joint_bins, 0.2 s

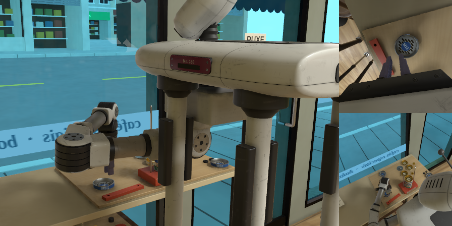R joints -89 91 82 135 84 95 44, 553 126 91, 0 0 -100, 100 0 0, 20. Torso joints 690. Base. Camera -591 682 583, 79 -57 -21, -58 -81 1

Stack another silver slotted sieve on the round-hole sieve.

127 125 135 127 135 125 131 46 128 128 128 128
